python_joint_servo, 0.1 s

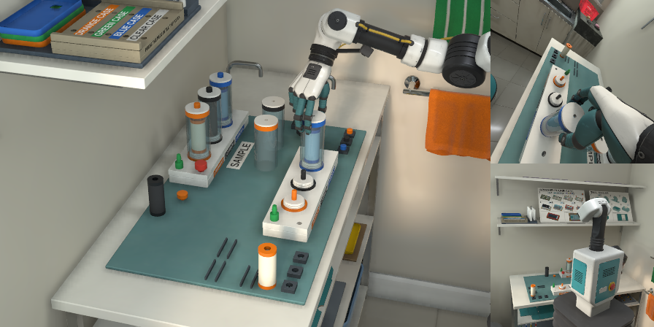R joints 32 40 72 68 -90 -61, 506 -435 985, 0 0 -100, 59 81 0, 60, tips 16 9 124, 24 84 126, 6 84 126, -10 40 66, -22 39 59. Torso joints 456. Base. Camera 745 1261 1889, -4 -86 -51, -100 5 -1
arm.servo_j([0.558, 0.693, 1.253, 1.184, -1.575, -1.059])
arm.gripper.move(0.060)
arm.move_thumb(0.016, 0.009, 0.124)
arm.move_index(0.024, 0.084, 0.126)
arm.move_middle(0.006, 0.084, 0.126)
arm.move_ring(-0.010, 0.040, 0.066)
arm.move_little(-0.022, 0.039, 0.059)
torso.move(0.456)
base.move(0.000, 0.000, 0.000)

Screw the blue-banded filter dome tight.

arm.servo_j([0.578, 0.688, 1.226, 1.186, -1.605, -1.119])
arm.move_thumb(0.015, 0.009, 0.125)
arm.move_middle(0.006, 0.085, 0.126)
